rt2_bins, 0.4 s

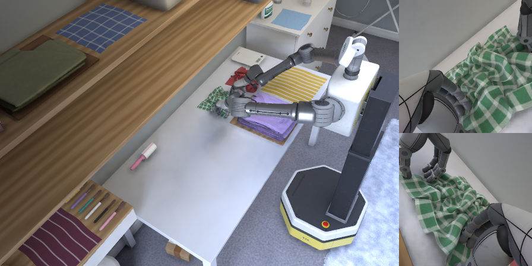R 760 -109 18, 0 0 -100, 87 49 0, 32, tips 15 27 134, 25 75 136, 6 75 136, -11 75 132. L 763 85 17, 0 -1 -100, -100 7 0, 32, tips 15 -27 134, 24 -75 135, 7 -74 135, -12 -75 132. Base. Camera -142 1456 1685, 42 -52 -75, -82 -57 -7

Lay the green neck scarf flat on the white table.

0 131 129 128 128 128 128 222 129 134 128 128 121 128 128 121 128 128 121 128 131 128 128 128 128 128 215 129 123 128 128 133 128 128 134 128 128 135 128 128 128 128
